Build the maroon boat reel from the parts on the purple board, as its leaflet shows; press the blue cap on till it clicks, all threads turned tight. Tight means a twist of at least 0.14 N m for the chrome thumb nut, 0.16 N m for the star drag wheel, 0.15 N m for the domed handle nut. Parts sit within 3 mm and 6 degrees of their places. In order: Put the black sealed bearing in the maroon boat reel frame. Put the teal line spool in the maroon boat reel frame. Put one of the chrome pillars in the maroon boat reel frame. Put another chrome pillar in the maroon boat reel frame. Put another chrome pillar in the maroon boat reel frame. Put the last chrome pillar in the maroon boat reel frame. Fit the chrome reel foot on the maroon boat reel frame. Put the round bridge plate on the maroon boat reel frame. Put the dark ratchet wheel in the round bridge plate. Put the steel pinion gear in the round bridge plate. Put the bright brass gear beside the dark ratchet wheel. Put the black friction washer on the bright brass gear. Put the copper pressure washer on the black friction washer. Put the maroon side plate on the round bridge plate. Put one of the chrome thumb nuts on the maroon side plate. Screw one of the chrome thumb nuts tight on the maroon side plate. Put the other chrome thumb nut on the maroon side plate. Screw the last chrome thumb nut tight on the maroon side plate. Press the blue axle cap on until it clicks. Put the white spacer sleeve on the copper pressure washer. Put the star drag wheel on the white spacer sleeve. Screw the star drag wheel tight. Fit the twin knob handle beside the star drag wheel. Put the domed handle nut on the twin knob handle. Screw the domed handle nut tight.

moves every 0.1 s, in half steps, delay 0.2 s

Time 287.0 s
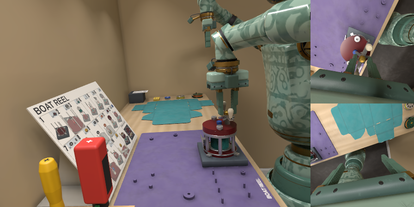C514 R569499529500600500519500598110e617466579 L551550404500600501599500515030e574490335

L502500500500388500500
L502498500500388500500
L502498500500388498500
L500500500502388498500e504482502
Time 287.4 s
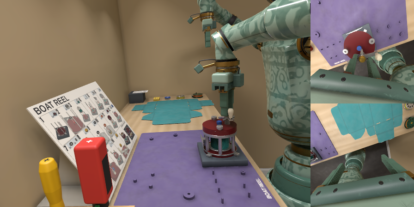C514 R569499529500600500519500598110e617466579 L551550404499600500547500588030e574487335

L500500498502396500500
L500498498500434500500
L502498500
hold
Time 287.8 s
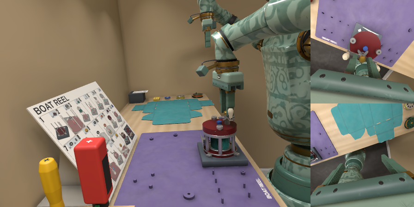C514 R569499529500600500519500598110e617466579 L551550403500600501480499598030e575484336

L502500500500500500500
hold
hold
L500498500500500500479
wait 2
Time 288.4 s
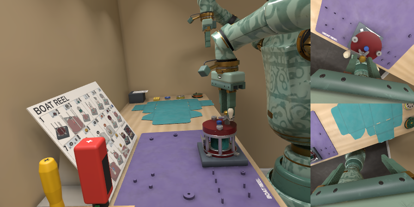C514 R569499529500600500519500598110e617466579 L552550404500600500478500598030e575484336

hold
L500498500500508500500
L500498500500548502500
L500498500500592502500
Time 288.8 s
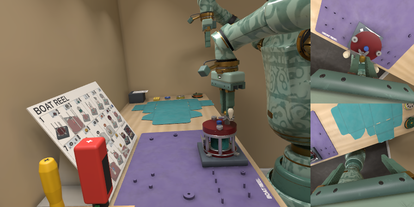C514 R569499529500600500519500598110e617466579 L551550404500600501480499598018e574484336

L500498500500612502500
L500498500500616500500
L500498500500616500500
L500498500500616502500e500506500
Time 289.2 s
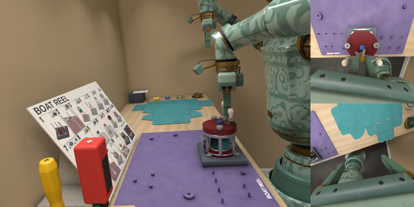C514 R569499529500600500519500598110e617466579 L551550404500600501552500586018e574487335

L500498500500616502500
L500498500500616502500
L500498500500616502500
L502498500500616502500
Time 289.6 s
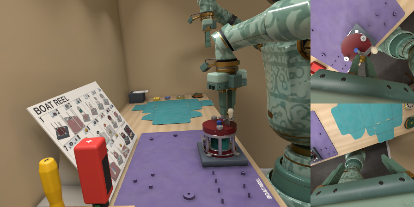C514 R569499529500600500519500598110e617466579 L551550404500600501596500528018e574489335

L502498500500616502500
L502498502498616502500
L502498502500616502500
L502498502500618500500
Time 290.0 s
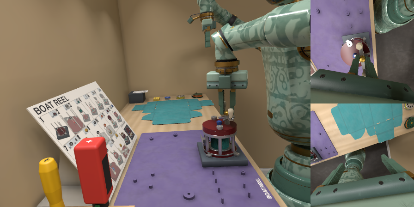C514 R569499529500600500519500598110e617466579 L551550403500600501584501446018e574492335

L502498500500616500500
L502498500500616500500e500510498
L502498502500616502500
L502498502500616502500
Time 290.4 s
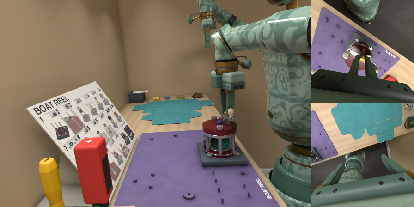C514 R569499529500600500519500598110e617466579 L551550403500600500514500401018e573495335

L500500502500616500500
L500500502500610500500
L500500502500570500500e500502498
L502500500500528500500
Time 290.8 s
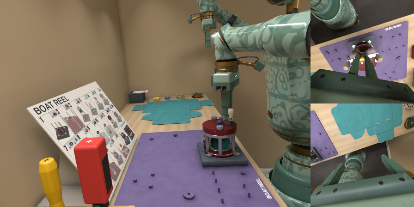C514 R569499529500600500519500598110e617466579 L551550403499600500429500430018e573499335

hold
hold
L502500500500544500500
L502500500500588500500
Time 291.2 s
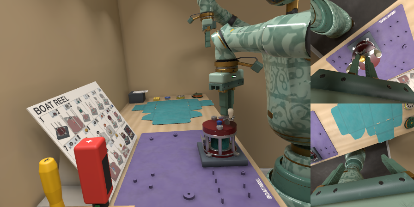C514 R569499529500600500519500598110e617466579 L551550404499600500421500439018e573498335

L502500500500606500500
L502498500500600500500
L502498500500564500500
hold
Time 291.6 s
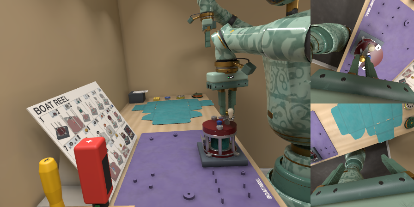C514 R569499529500600500519500598110e617466579 L551550404499600500400499494018e573500335

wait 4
L502498502
hold
hold
hold
L502498502500502500512
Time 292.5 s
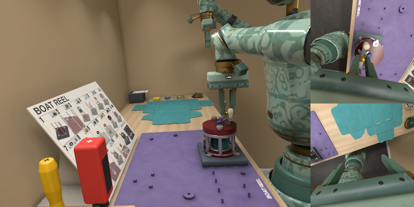C514 R569499529500600500519500598110e617466579 L551550404499600500401499513018e572501335

hold
hold
hold
hold
hold
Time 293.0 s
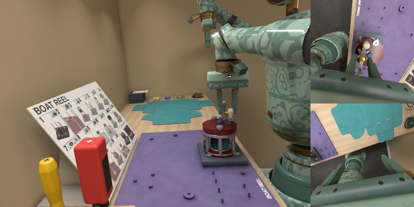C514 R569499529500600500519500598110e617466579 L552550404499600500401499514030e572501335

hold
L500468498
L498438498
L492420493
L483422487
L460432473
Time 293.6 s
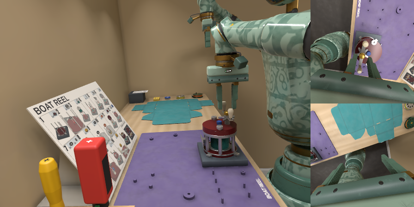C514 R569499529500600500519500598110e617466579 L551542404499600500401499513030e572497335

L441448463
L445464464
L460476473
L481488487
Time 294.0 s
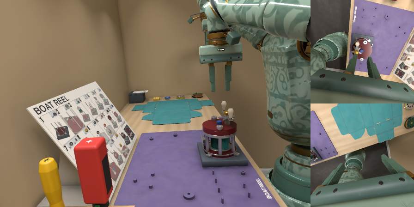C514 R569499529500600500519500598110e617466579 L544529399500600501401499513030e573493335

L494496496
hold
hold
hold
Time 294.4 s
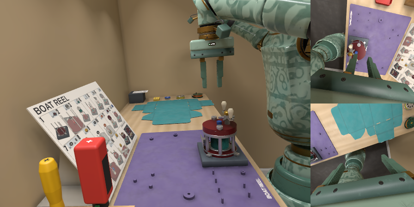C514 R569499529500600500519500598110e617466579 L538526395500600501401500514030e573492335

hold
hold
hold
hold
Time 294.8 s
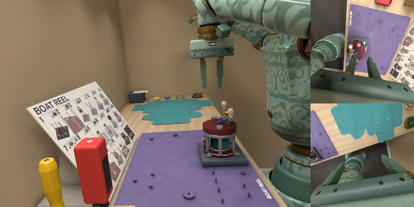C514 R569499529500600500519500598110e617466579 L538526395500600500401499514030e573492335

hold
hold
hold
hold
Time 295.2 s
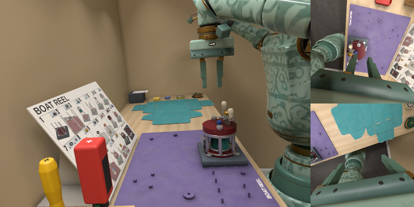C514 R569499529500600500519500598110e617466579 L538526395500600500401499514030e573492335

done
